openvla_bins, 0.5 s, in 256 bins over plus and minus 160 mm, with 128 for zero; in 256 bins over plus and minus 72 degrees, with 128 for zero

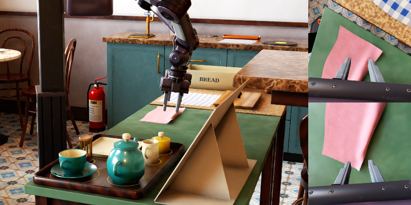R 67 24 2068, -15 96 22, 98 12 14, 40. L 89 -16 2242, -15 96 22, 98 13 11, 40. Base. Camera 557, 1 -97 -23

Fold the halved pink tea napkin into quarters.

133 123 156 131 77 110 93 88 134 111 132 76 109 93 128 128 128
